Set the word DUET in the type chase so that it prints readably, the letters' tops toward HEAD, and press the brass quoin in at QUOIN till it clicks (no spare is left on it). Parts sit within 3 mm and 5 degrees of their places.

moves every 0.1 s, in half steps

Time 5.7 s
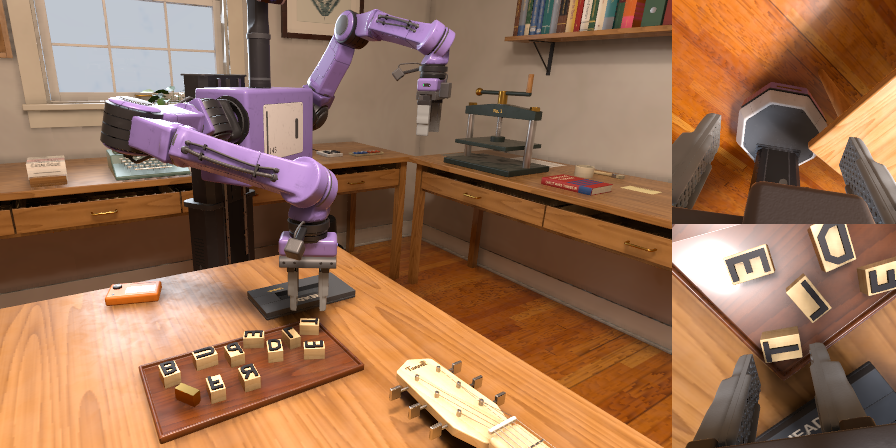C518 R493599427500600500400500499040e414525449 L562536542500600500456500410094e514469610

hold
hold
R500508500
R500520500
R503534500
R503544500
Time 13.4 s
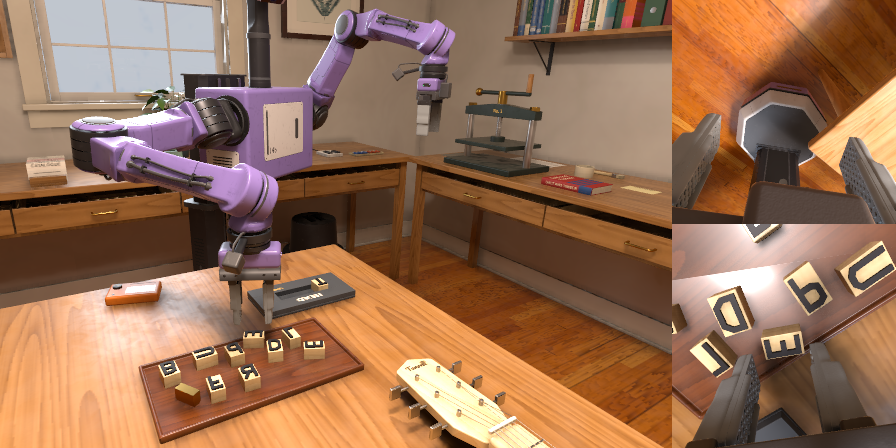C518 R470600416500600500401500490040e397534455 L562536542500600500456500410094e514469610

hold
R500500500500498500500
hold
hold
hold
R500508500
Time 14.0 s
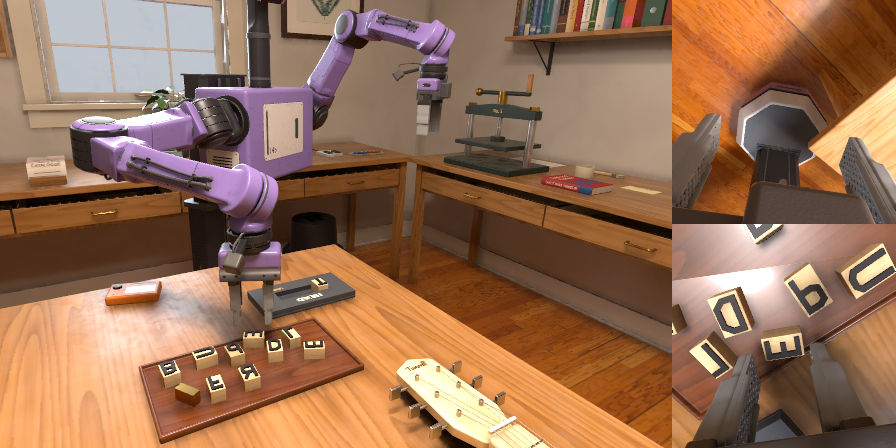C518 R470600416500600500401500489040e397534455 L562536542500600500456500410094e514469610

R500518500
R499530501
R499536501
R500534500
R500528500
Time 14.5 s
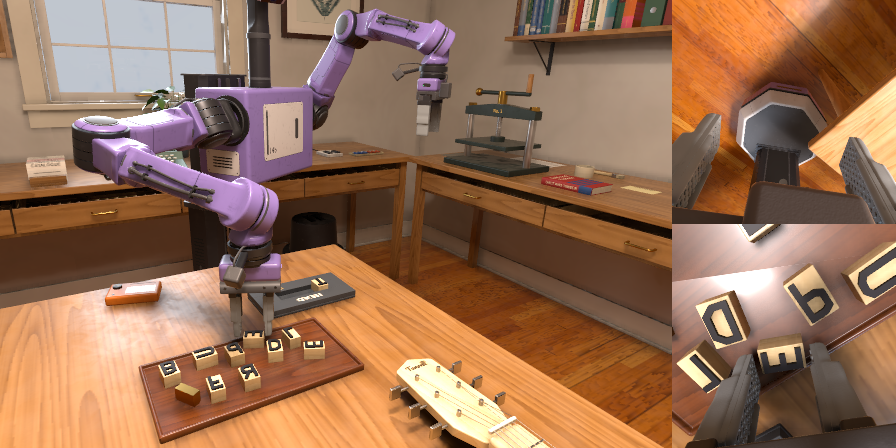C518 R470606416500600500401500489040e397534454 L562536542500600500456500410094e514469610

R500516500
hold
hold
R500500500500500500460
R500500500
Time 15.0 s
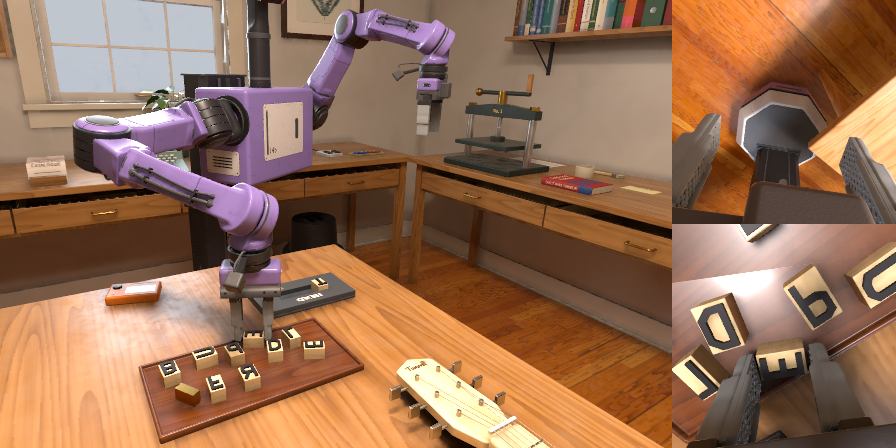C518 R470608416500600500401500489033e398534454 L562536542500600500456500410094e514469610

hold
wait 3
R500488500
R500474503
R505448511500492500500
R511428526500478500500
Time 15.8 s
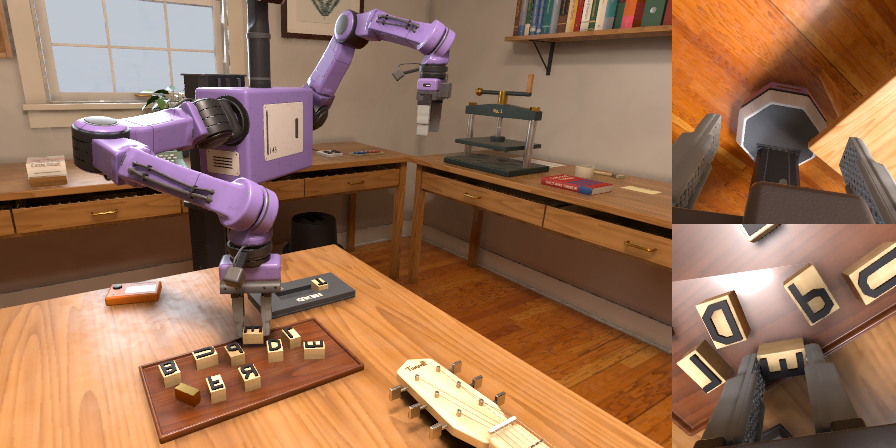C518 R470605417500600500401500489033e397534454 L562536542500600500456500410094e514469610

R524426554504442502500
R534438580506410503500
R541460596508384503500
R542476597510372502500
R541488596513368499500
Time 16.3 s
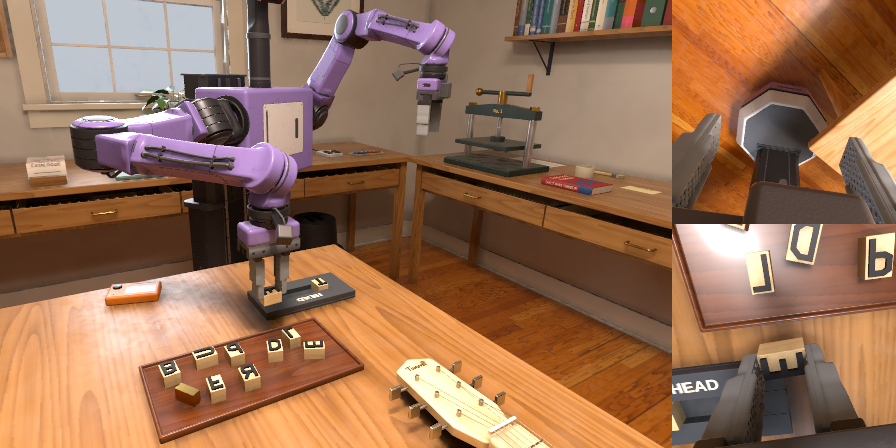C518 R476593431498600503423500436033e398533454 L562536542500600500456500410094e515469610

R541494593514366498500
R538500593516366496500
R538504593514368495500
R538510593514376495500
R538516590513388493500
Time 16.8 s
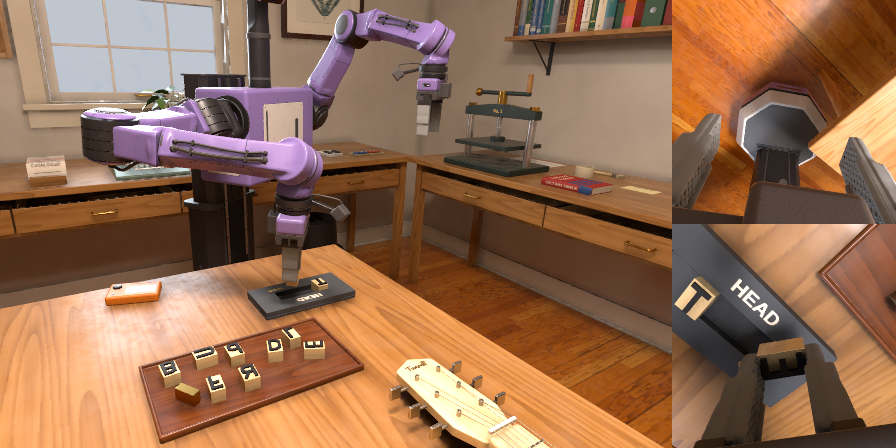C518 R483593447495600508495508400033e404529452 L562536542500600500456500410094e514469610

R534524580513406493500
R528532567510426493500
R518534546509452495500
R511530526504474496500
R505520511
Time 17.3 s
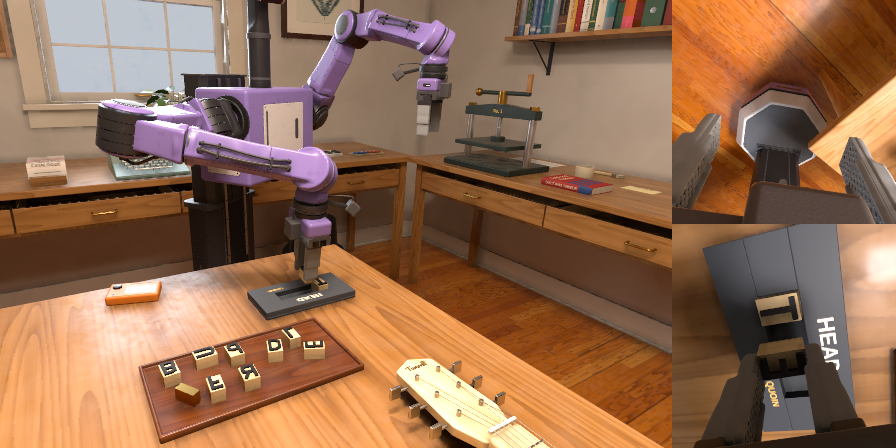C518 R489599462493599512550514415033e412526450 L562536542500600500456500410094e514469610

hold
hold
hold
hold
R500508500
R501516499e504506499
